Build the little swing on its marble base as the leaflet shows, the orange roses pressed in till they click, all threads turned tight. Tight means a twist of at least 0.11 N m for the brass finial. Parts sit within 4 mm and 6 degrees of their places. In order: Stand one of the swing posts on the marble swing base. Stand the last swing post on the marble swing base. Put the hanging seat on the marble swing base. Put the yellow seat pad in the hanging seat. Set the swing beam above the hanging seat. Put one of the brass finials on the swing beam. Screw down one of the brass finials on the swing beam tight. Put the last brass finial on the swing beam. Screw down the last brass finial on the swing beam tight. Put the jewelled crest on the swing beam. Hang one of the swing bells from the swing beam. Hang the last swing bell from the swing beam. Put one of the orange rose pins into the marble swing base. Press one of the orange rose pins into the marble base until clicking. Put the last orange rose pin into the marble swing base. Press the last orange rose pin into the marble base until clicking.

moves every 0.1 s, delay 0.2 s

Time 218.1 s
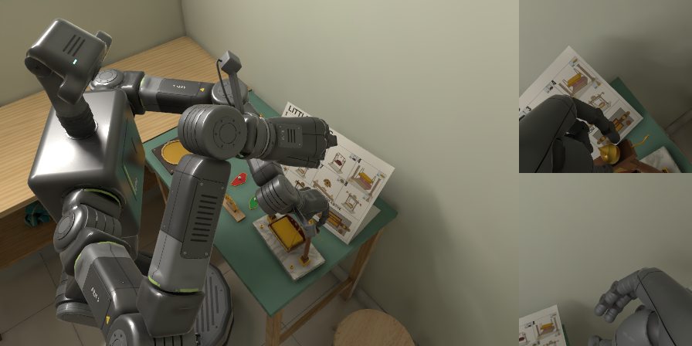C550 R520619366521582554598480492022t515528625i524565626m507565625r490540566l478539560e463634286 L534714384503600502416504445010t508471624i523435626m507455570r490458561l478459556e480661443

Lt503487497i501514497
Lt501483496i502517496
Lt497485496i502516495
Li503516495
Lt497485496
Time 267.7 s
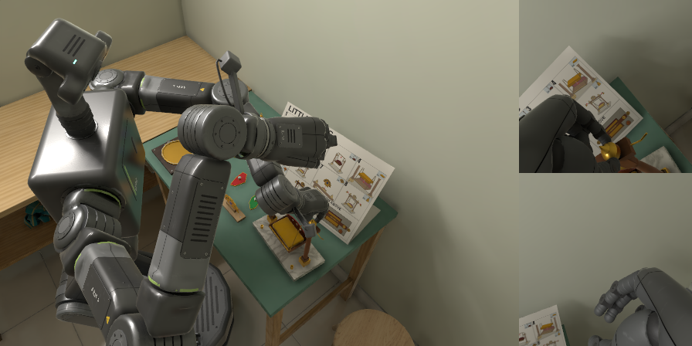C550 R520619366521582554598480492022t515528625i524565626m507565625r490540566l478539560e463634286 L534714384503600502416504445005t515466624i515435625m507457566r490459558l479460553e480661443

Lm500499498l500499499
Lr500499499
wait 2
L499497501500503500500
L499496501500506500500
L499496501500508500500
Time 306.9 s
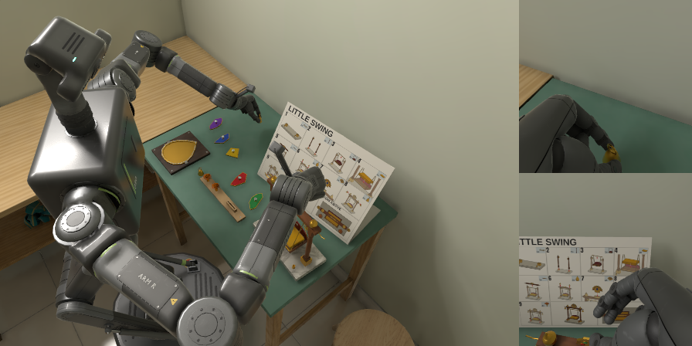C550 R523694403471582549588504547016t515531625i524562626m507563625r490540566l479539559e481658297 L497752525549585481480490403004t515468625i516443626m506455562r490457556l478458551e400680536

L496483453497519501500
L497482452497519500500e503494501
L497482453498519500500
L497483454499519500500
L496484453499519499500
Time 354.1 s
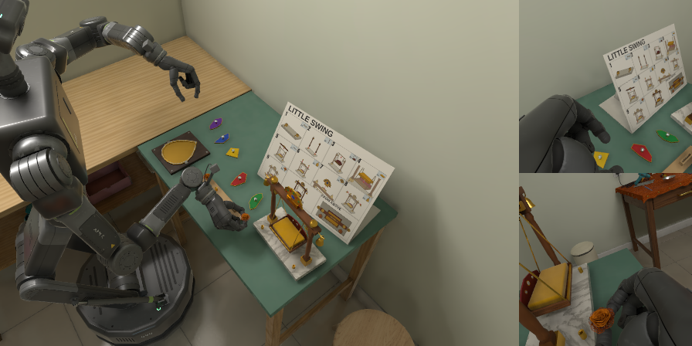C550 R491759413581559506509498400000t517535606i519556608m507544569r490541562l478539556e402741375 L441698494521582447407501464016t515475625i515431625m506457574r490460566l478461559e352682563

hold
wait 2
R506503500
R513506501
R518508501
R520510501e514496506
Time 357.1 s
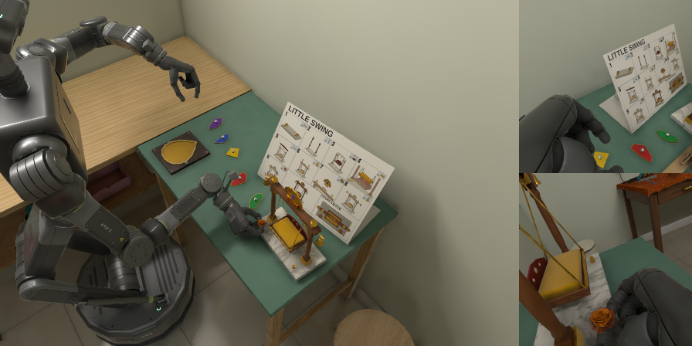C550 R502768414581559506509498400000t517535606i519556608m507544569r490541562l478539556e409739380 L441698494521582447407501464016t515475625i515431625m506457574r490460566l478461559e352682563

hold
hold
R500500499
hold
hold
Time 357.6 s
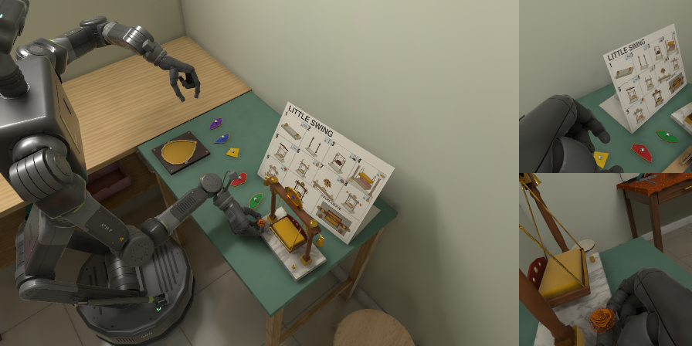C550 R503769415581559506509498400000t517535606i519556608m507544569r490541562l478539556e409739380 L441698494521582447407501464016t515475625i515431625m506457574r490460566l478461559e352682563

R500500499
hold
R500501499
R500501499
R500501499
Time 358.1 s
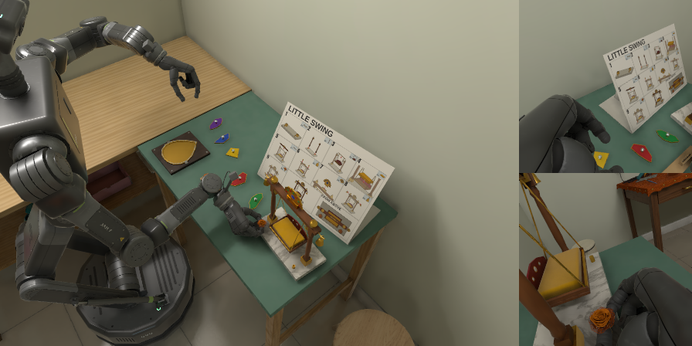C550 R503769414581559506509498400000t517535606i519556608m507544569r490541562l478539556e409739380 L441698494521582447407501464016t515475625i515431625m506457574r490460566l478461559e352682563

R500501499
hold
hold
hold
Rt501501500
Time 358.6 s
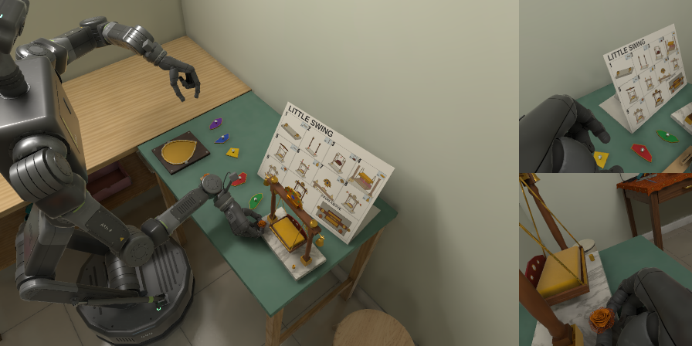C550 R503770414581559506509498400000t517535606i519556608m507544569r490541562l478539556e409739380 L441698494521582447407501464016t515475625i515431625m506457574r490460566l478461559e352682563

Ri500499500
Rt500499500i500501500
hold
Rt500498500i500502500
Rt500497501i500503500
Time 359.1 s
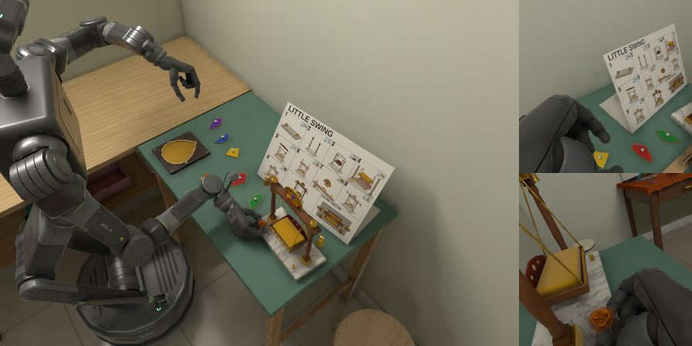C550 R503770414581559506509498400002t517534606i519557608m507544569r490541562l478539556e409739380 L441698494521582447407501464016t515475625i515431625m506457574r490460566l478461559e352682563

Rt500494501i499506500
Rt499491500i498512499m500500502r500500502l500500502
Rt499492501m500500504
Rt499496500i499507500r500500502
Rt500499500m500500503r500500502l500500502
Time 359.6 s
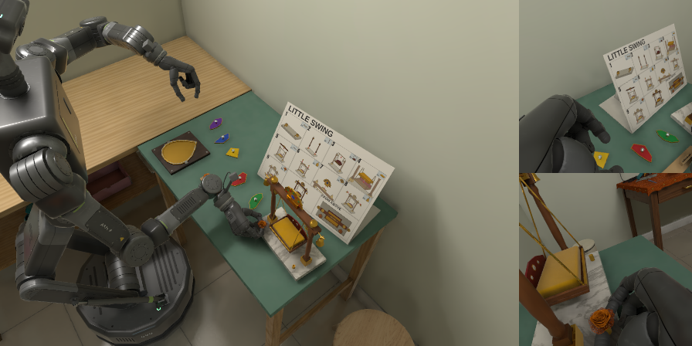C550 R503770414581559506509498400014t517526607i517566608m507544570r490541563l478539557e409739380 L441698494521582447407501464016t515475625i515431625m506457574r490460566l478461559e352682563

hold
Rr500500502l501500501
R498497500l501500501
R497495500
R496492499
R496490499r500499500
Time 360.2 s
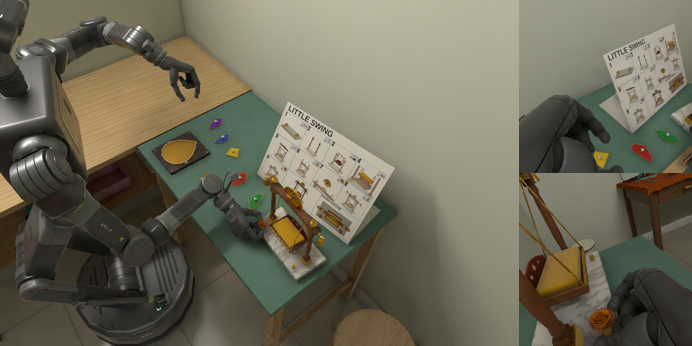C550 R502769414581559506509498400018t517524607i517570608m507544574r490541566l479539560e409739380 L442698494521582447407501464016t515475625i515431625m506457574r490460566l478461559e352682563

R499490500
R502490501
R504491501
R504493501
R504494501
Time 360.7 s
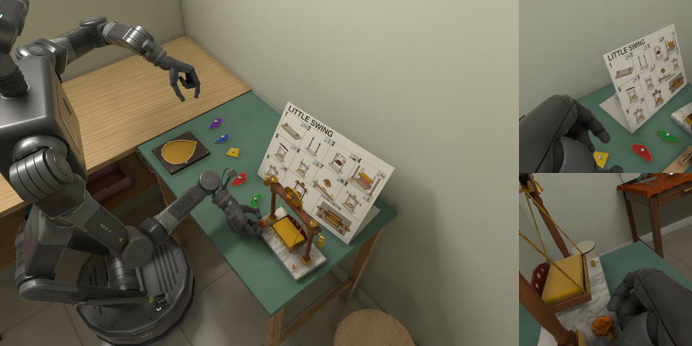C550 R502764415581559506509498400018t517524607i517570608m507544574r490540566l479539560e409739380 L441698494521582447407501464016t515475625i515431625m506457574r490460566l478461559e352682563

R503495500
hold
hold
R500499500t500502500i500498500
Rt501505500i501495500
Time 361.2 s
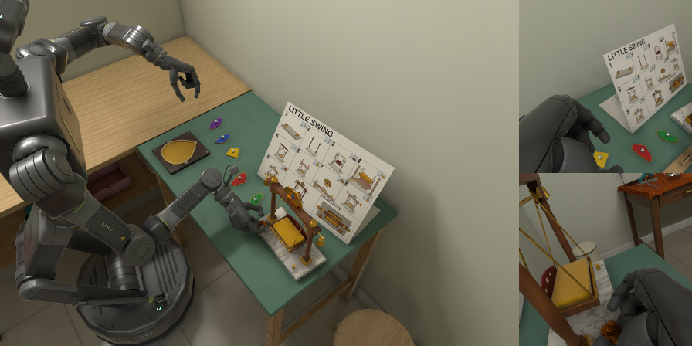C550 R504762415581559506509498400018t517524607i517570608m507544574r490540566l479539560e410739380 L441698494521582447407501464016t515475625i515431625m506457574r490460566l478461559e352682563

hold
Ri501495500
Rt500502500i500495500
Ri500495500
Rt500502500i501495500
Rt500503500i501495500
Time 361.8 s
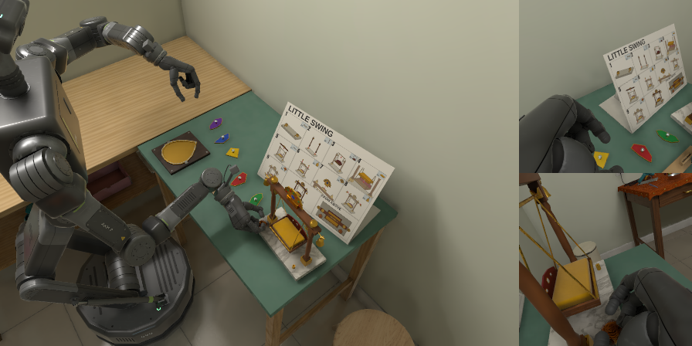C550 R504762415581559506509498400009t518529607i518562608m507544574r490540566l479539560e410739381 L441698494521582447407501464016t515475625i515431625m506457574r490460566l478461559e352682563

Rt500504500i501495500
Rt500504500i500495500
Rt500504500i500495500
Rt500503500i500495500
Rt500503500
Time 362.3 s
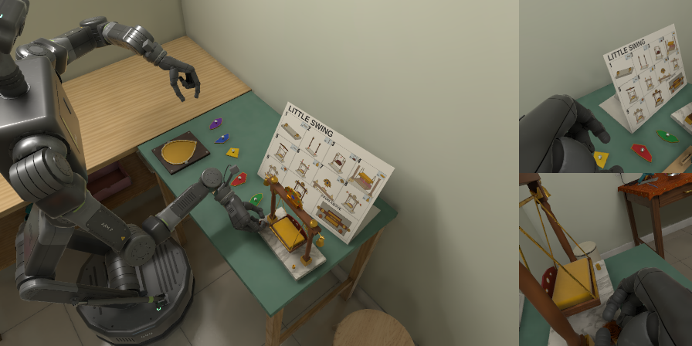C550 R504762415581559506509498400001t518534607i519555608m507544574r490540566l479539560e410739381 L441698494521582447407501464016t515475625i515431625m506457574r490460566l478461559e352682563

Rt500503499
Rt500504499
Rt500505500
hold
Rt500504500
Rt501502498i501497498m500500499r500500499l500500499
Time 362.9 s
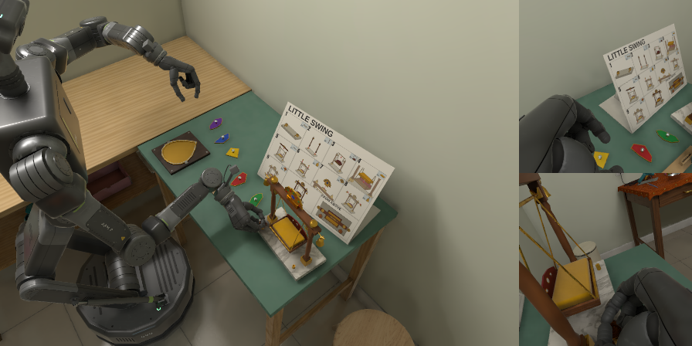C550 R504762415581559506509498400000t517540607i519552609m507544574r490540566l479539560e410739381 L441698494521582447407501464016t515475625i515431625m506457574r490460566l478461559e352682563

Ri501496498m500500497r500500497l500500497
R500500499
R500501498m500500497r500500497
R500503498t500502499m500500497r500501498l500501498
R500504498r500501498e502499498
R500504499
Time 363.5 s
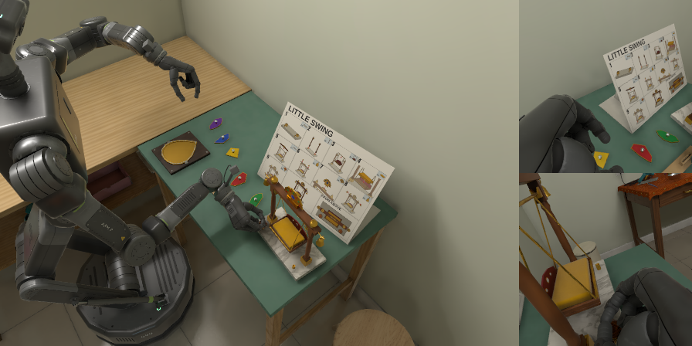C550 R504763415581559506509498400000t518540606i520551608m507544571r490540563l479539557e410739380 L441698494521582447407501464016t515475625i515431625m506457574r490460566l478461559e352682563

R500504499
R500504499500500501500m500500499
R500505499t500504498i501497498
R500506499t500508496i501493495r500501499l500500499
R500507499t501512493i502489493m500500498r500501498l500500498
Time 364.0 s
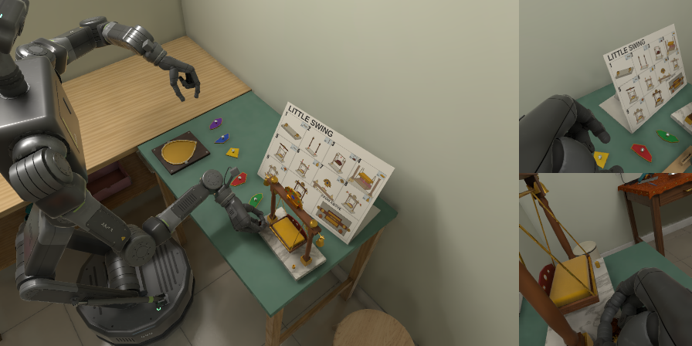C550 R504764415581559506509498400000t518539606i520551608m507544568r490541561l478540556e411738380 L441698494521582447407501464016t515475625i515431625m506457574r490460566l478461559e352682563

R500507499m500500497r500500497l500501498
R499507498r500501497l501501498
Rm500500497l500501498
Ri502490494m500501498r499501498l500501498
Rr499501498
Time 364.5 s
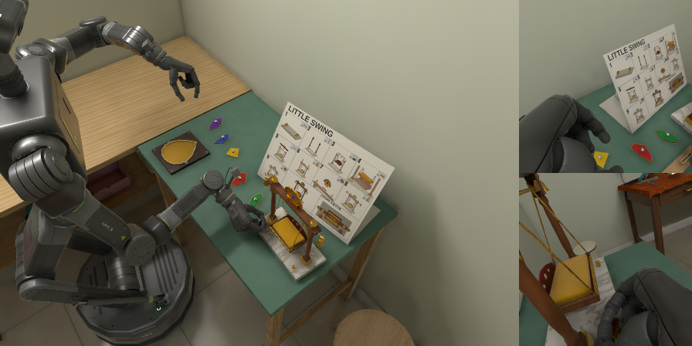C550 R504765415581558506509498400000t519540606i519550607m507544565r490542558l479541553e411738381 L441698494521582447407501464016t515475625i515431625m506457574r490460566l478461559e352682563

Rm500501499
hold
R498505499
R498501499
R498498499
R498494499
R498492499
